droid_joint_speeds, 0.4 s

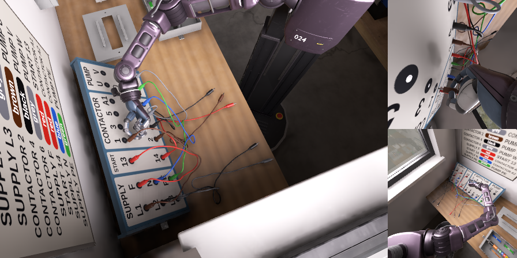R joints 25 68 -29 70 138 -45 168, 565 -432 175, 100 3 -8, -7 84 -53, 1, tips 12 30 91, 15 50 94, 5 38 52, -9 37 46, -19 36 42. Torso joints 747. Base. Camera 750 -200 958, -33 -7 -94, -32 95 4

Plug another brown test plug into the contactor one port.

[0.09, 0.05, -0.10, 0.00, -0.01, -0.02, 0.17, 1.00, 0.000, 0.000, 0.000, 0.000, 0.000, 0.000, 0.000, 0.000, 0.000, 0.000, 0.000, 0.000, -0.001, 0.000, 0.003, 0.000, 0.000, 0.000, 0.000]
